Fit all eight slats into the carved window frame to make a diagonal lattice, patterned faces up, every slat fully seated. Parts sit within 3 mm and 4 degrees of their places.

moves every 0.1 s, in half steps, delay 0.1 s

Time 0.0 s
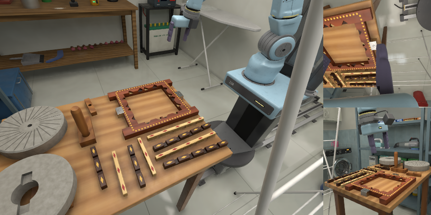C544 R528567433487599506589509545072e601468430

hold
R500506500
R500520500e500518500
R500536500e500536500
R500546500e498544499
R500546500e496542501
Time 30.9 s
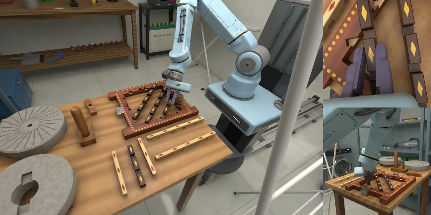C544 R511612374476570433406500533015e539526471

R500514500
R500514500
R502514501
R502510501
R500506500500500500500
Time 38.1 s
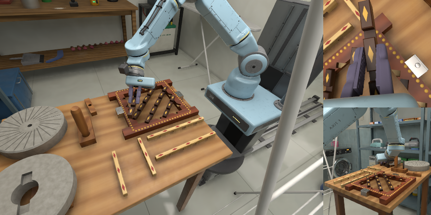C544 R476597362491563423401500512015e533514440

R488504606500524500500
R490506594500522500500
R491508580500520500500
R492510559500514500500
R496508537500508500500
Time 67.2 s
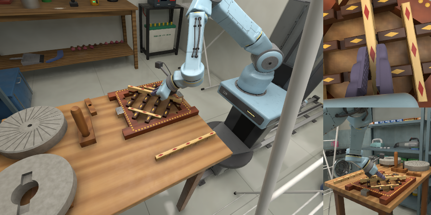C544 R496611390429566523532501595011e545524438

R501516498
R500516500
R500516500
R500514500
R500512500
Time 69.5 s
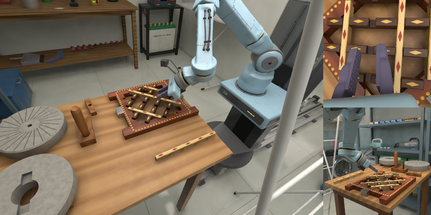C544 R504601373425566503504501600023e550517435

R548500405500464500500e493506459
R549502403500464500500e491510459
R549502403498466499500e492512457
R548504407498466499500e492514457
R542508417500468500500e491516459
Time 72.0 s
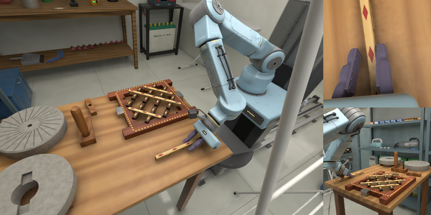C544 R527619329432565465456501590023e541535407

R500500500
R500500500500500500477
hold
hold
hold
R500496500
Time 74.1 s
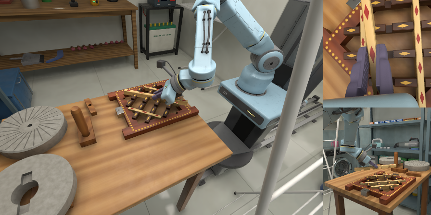C544 R495599373426565519526501597011e548519429

R479508531502514501500e494508506
R491504514e497504503
Re499500502
hold
hold
R500500500
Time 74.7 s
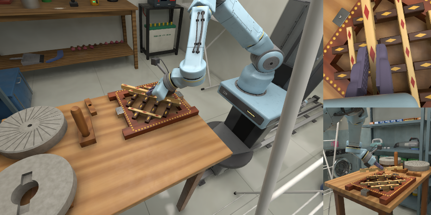C544 R492600378428565524532501595011e547520430

hold
R498510499
R498530499498500499500
R499544497
R500546500
R500540500
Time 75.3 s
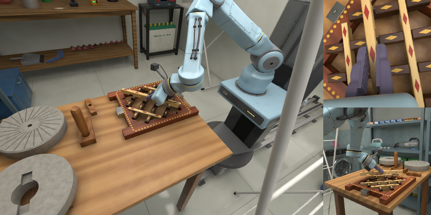C544 R491608377428565524532501595011e544525428

R500528500
R501518498e489518500
R500516500
R499516502
R500516500
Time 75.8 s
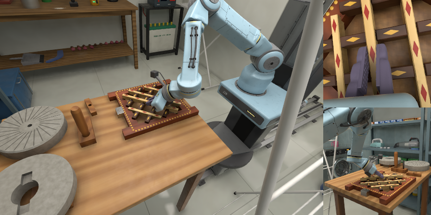C544 R491614377428565524532501595011e541529427

R500514500
R500514500
R500510500
hold
hold
R500504500501500498510
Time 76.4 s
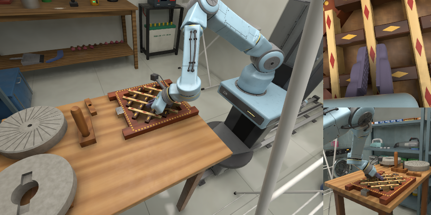C544 R491616377428565524532501595011e541531427

R500504500501500498508
hold
hold
hold
hold
R501480503500500500519
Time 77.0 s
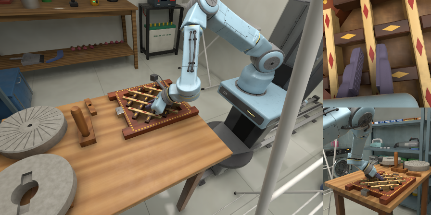C544 R491617377428565524532501595019e540531427

R501458503
R501434503e524458515
R500416500e531450519
R501404498e539444516
R501402496e541444510
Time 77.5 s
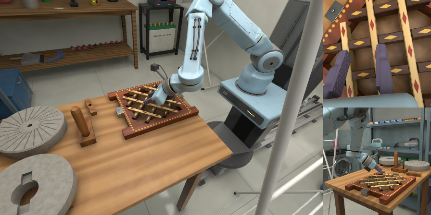C544 R492601378428565524532501595038e548519430

R503414484e536454500
R509436475e525470488
R511468470
R509492474
R505504485500502500500
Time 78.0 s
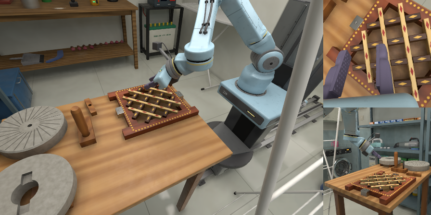C544 R494584372428565524532501595038e554512428

R502504494
hold
hold
hold
hold
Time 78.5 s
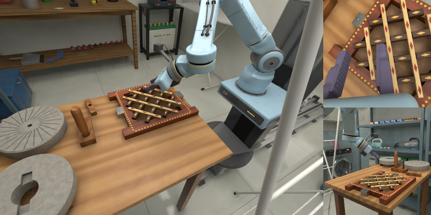C544 R494584371428565524533501595038e553512427

hold
hold
hold
hold
hold
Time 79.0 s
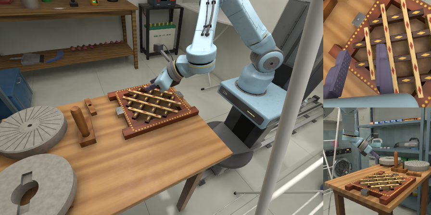C544 R494585371428565524533501595038e553512427

done
